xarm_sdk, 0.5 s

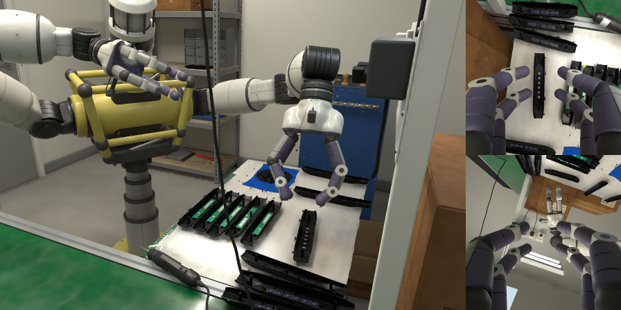R 644 -69 381, 86 44 -26, -51 79 -35, 59, tips 30 -43 234, 29 42 234, -29 42 235, -29 -42 235. L 991 138 134, 27 -31 -91, -75 -66 1, 62, tips 29 44 234, 29 -43 234, -29 -41 234, -29 41 234. Camera 1560 -431 533, -79 50 -35, 53 85 1
right.set_servo_cartesian([644.1, -69.0, 381.5, -127.4, 64.1, -97.2])
right.set_gripper_position(250)
right.move_thumb(29.5, -42.6, 234.1)
right.move_index(29.5, 42.5, 234.4)
right.move_middle(-29.5, 42.0, 234.5)
right.move_ring(-29.5, -41.9, 234.5)
left.set_servo_cartesian([990.5, 137.5, 134.5, 179.5, -24.2, -48.2])
left.set_gripper_position(260)
left.move_thumb(29.5, 43.8, 234.5)
left.move_index(29.5, -43.5, 234.5)
left.move_middle(-29.5, -41.5, 233.8)
left.move_ring(-29.5, 40.8, 233.8)

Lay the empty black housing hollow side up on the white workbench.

right.set_servo_cartesian([644.2, -68.9, 381.2, -127.5, 64.1, -97.3])
right.move_thumb(29.5, -42.4, 234.0)
right.move_index(29.5, 42.7, 234.4)
right.move_middle(-29.5, 42.1, 234.3)
right.move_ring(-29.5, -42.0, 234.3)
left.set_servo_cartesian([959.1, 143.7, 174.4, 179.0, -23.8, -48.3])
left.move_thumb(29.5, 43.9, 234.4)
left.move_index(29.5, -43.6, 234.4)
left.move_middle(-29.5, -43.4, 234.0)
left.move_ring(-29.5, 43.1, 234.3)
